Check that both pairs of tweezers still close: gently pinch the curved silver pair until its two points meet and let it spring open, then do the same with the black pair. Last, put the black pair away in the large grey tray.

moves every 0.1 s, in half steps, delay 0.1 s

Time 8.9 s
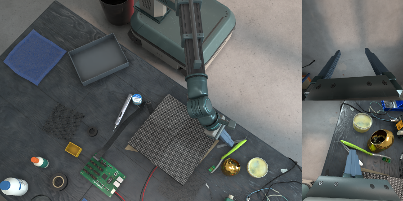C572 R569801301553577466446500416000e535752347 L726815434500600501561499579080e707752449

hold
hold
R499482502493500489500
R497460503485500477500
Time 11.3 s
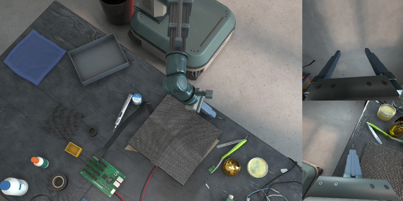C572 R555800329561576478466500406000e519752368 L726815434500600501561499579080e707752449

hold
hold
hold
R499490502498500493500
R499480502496500489500
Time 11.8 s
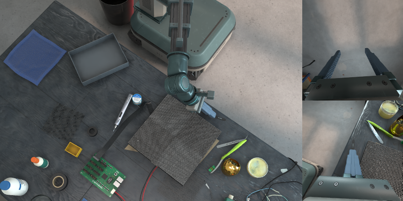C572 R555801329560577478466500406000e520752368 L726815434500600501561499579080e707752449

R499480502495500488500
R499484502496500492524
R499490502
hold
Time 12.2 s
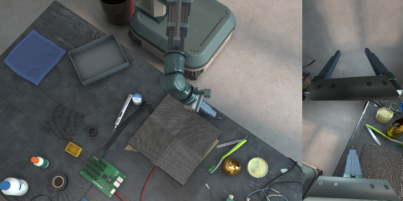C572 R555798329565572476466500406000e517753369 L726815434500600501561499579080e707753449

hold
hold
hold
hold
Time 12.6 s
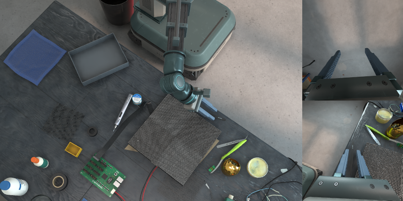C572 R555798329565572476466500406024e517752369 L726815434500600501561499579080e707752449

R500504503502500504500
R500512503502500510500
R502514501504500511500
R500512500504500508500
